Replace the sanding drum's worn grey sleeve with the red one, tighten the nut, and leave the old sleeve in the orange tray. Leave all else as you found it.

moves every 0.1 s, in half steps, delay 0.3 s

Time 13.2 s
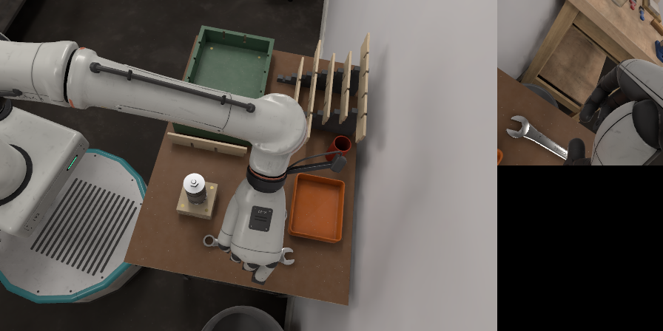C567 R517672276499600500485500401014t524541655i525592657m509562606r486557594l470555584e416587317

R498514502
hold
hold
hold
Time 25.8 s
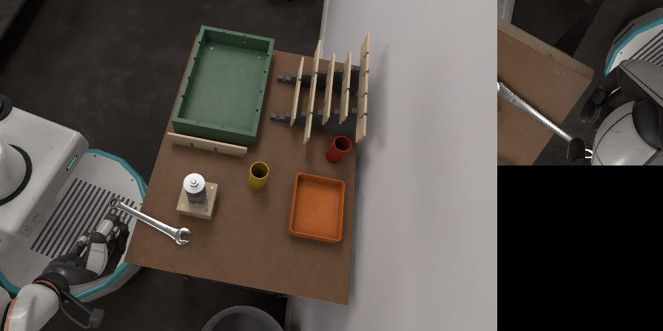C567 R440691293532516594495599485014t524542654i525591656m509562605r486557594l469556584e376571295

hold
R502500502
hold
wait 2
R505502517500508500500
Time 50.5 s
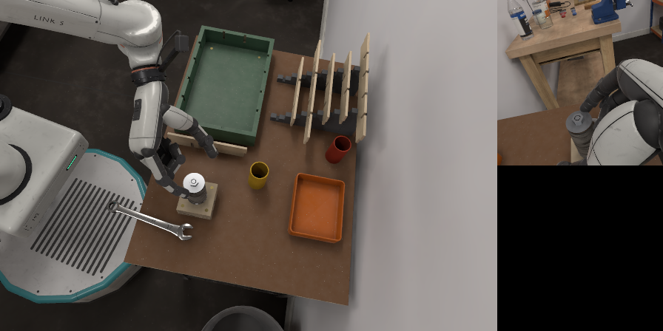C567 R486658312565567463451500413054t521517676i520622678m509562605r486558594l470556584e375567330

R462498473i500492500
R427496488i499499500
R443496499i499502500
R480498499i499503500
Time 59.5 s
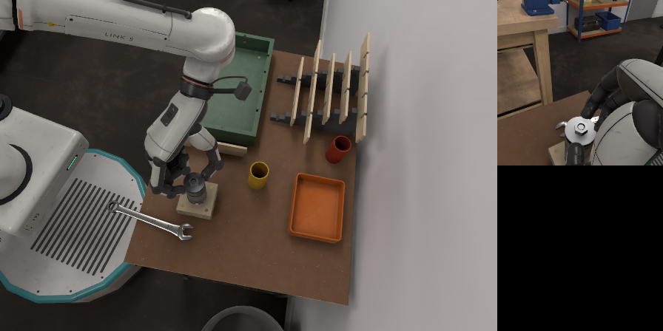C567 R483663305527587458418498443021t524535654i524594656m509562601r486557590l470556581e396574331

R498490498t500504500i501496499m500500496r500501496
R496480497m500500496r500501496l500501497
R496476497m500500496r500501497l500501497
R498478498
Rm500501498r500501498
R498496500
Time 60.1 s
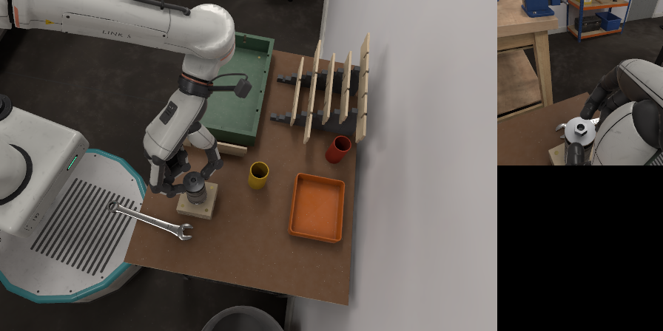C567 R483659305527587458418498443021t523536655i525594656m509562595r486559585l469558577e395574331

hold
hold
R488498514
R474498532
R462504548
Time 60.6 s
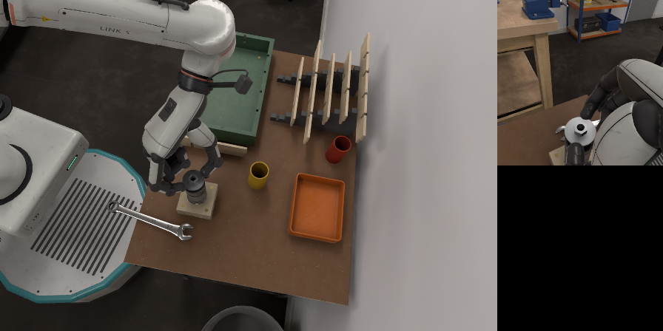C567 R483658305527587458418497443021t523536655i525594656m509563593r486559583l469558575e395574331

R458516556
R472548536
R490578509
R501590494
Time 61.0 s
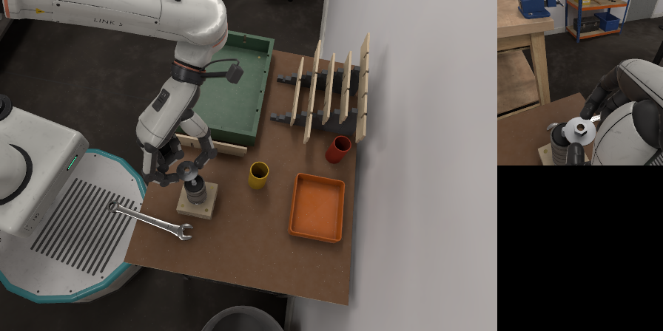C567 R478659311527586458418498443021t523536655i525594656m509563593r486559583l469558575e392572333

R501582494
R501562494502500500500
R501544492
R501526494
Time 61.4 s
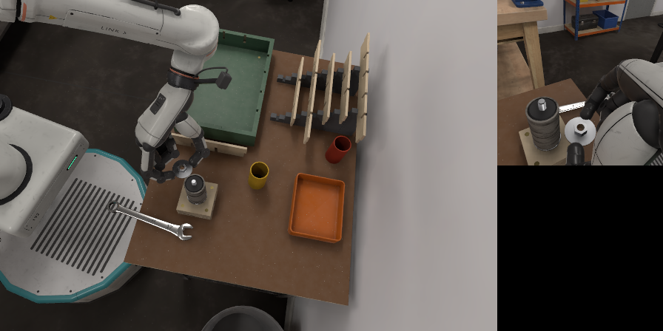C567 R475674316527586457418497443021t523536655i525594656m509563593r486559583l469558575e396575336

R499516496
hold
R498500500
hold
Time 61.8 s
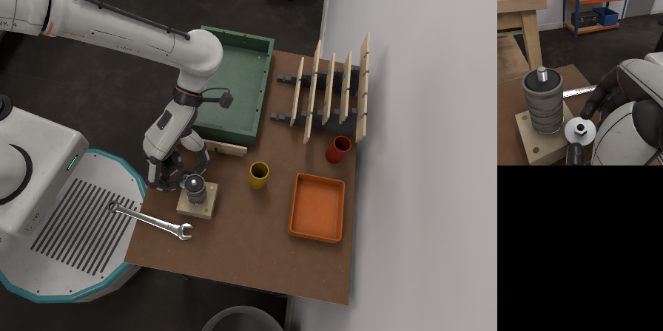C567 R476685315527586457418497443021t523536655i525594656m509563593r486559583l469558575e401578337

hold
Rt501503499i500497500
Rt500501500i500499500
Rt500499500i500501500
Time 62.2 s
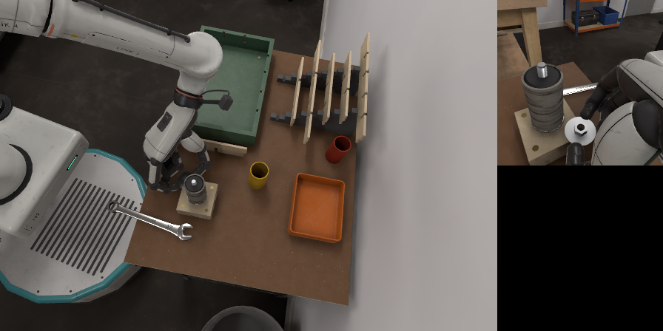C567 R476686315527586457418497443021t523536655i525594656m509563593r486559583l469558575e401578337

Rt499498500
Rt499498500i500502499
Rt500497500i500502500
Rt499495503i499507501m500500502r500499502l500499501
Ri499506503m500499507r500498506l501498505
Rt500498502i499505502m500499508r500498506l501498506
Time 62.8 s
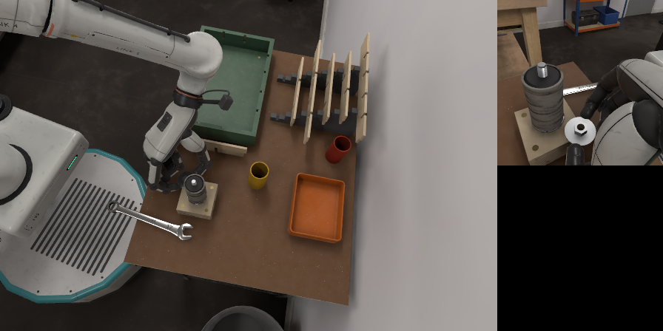C567 R476686315527587458418497443024t523534655i524595657m509563593r486559583l469558575e401578337

Rm500499508r500499506l501499505
R498494498m499500505l501499503
R498476498m499500504r500500503l500500503
R498454500t499499503i499501503r500500503
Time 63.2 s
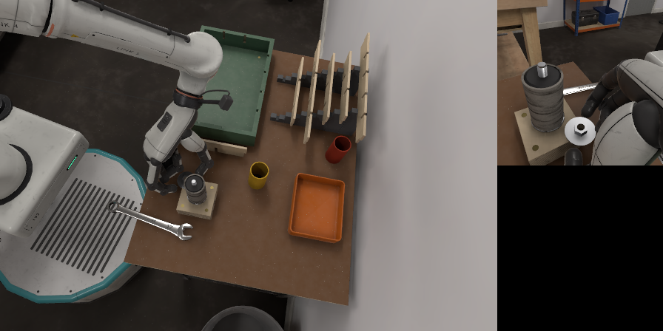C567 R476686315527587458418497443031t522529658i523602659m509562599r486558588l470556580e401578337

R495428503m500500501l500500502
R493410507t499499502i499501502
R493400507498498498500
R496408501497496495500
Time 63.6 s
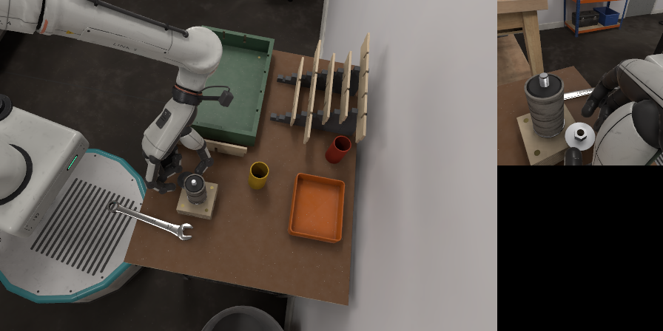C567 R476679315527587458418498443032t523529659i523604661m508562605r486557593l470556584e397575335

R502438490491486490500
R510474477486478486500
R513496472485474483500
R514500474485472483500
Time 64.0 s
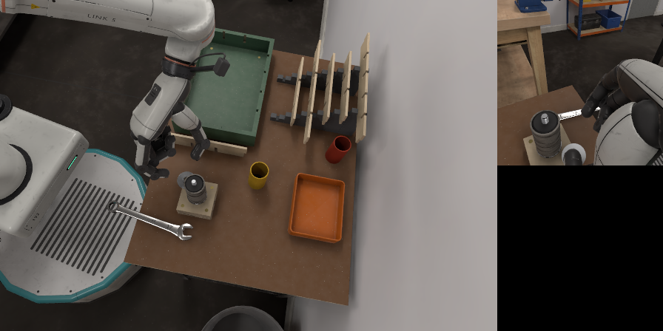C567 R475661316529586458419499441033t522529660i522604662m509562605r486557593l470555585e389571333

R512500474485472483500
R513502472485472483500
R513506470486472484500
R510512473488474484500
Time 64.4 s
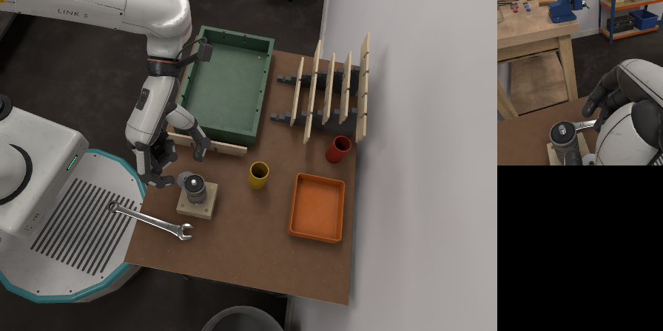C567 R479657311547577457432501427033t522529660i522604662m509562605r486557593l470555585e381568331

R505530483492484489500
R501546492495494495500
R500544498
R498532498
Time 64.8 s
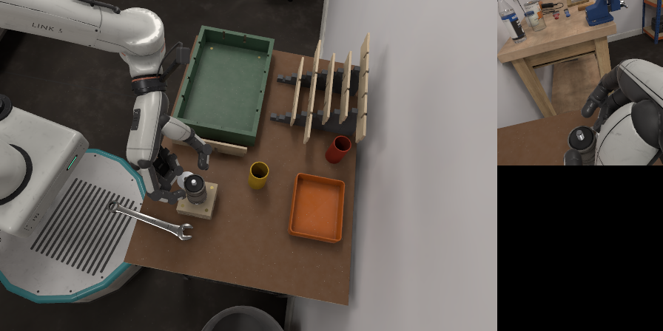C567 R484658306565566462449500414033t522529660i522604662m509562605r486557593l470555585e374566328

R496516497
hold
hold
Rt501503495i501497495
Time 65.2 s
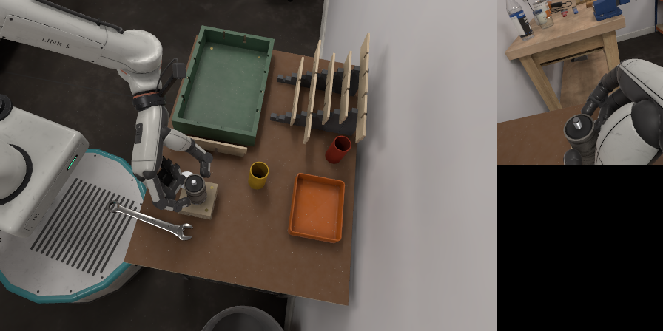C567 R484667305567564462451499413033t522529660i522604662m509562605r486557593l470555585e378567330

Rt501505494i501495495
Rt501505495
Ri501496499
Ri501494500
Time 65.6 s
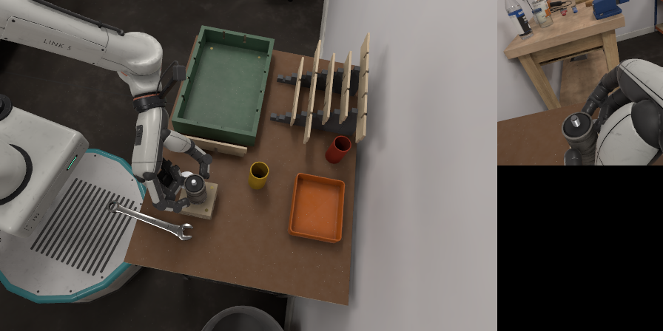C567 R484668305567564462451499413030t523531658i523602659m509562605r486557594l470555585e378567330

Rt500496503
Ri501495500
Rt501505499i500499499
Rt501510496i500497498m500500497r500500497l500501497
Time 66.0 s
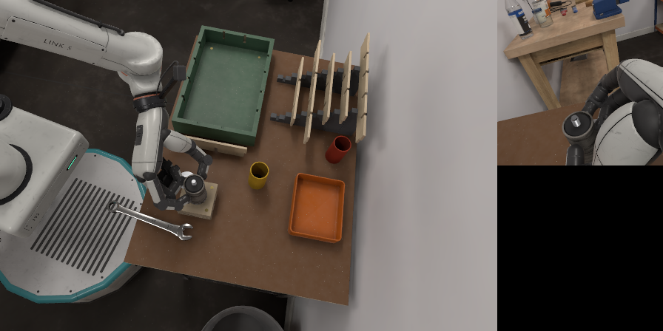C567 R484668305567564462451499413024t523534655i524596657m509562605r486557594l470555585e378567330

Rt501512495i500495497m500500495r500500496l501501496
Rt501508497r500500496
Rt501508498i501493498m500500495r500500496l501501496
Rm500500496r500500496
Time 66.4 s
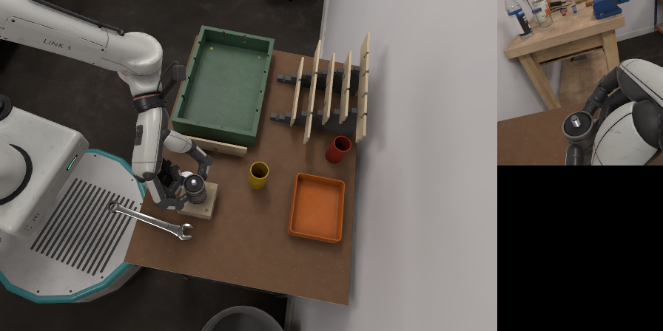C567 R484668305567564462451499413022t523535655i524595656m509562602r486557591l470556582e378567330

Rm501500496r499500496l501501497
Rm501500496r499501496l500501497
R498496500m500500496r500501496l500501497
R498482500m500500496r500501496l500501497
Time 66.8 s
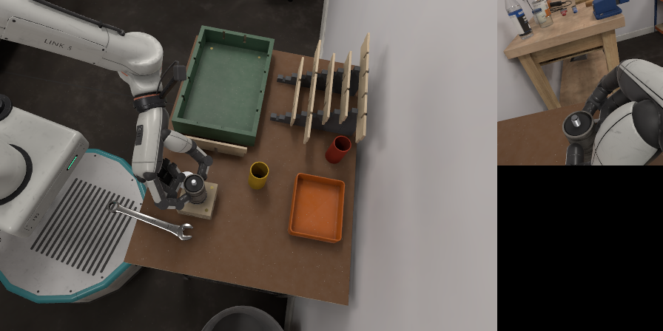C567 R484668305567564462451499413022t524535655i524595656m509562597r486557587l470557578e378567330

R498464498m500500496r500501497l500501497
R498448498
R498434500t500507498m500502498r499502498l500501498
R498418500
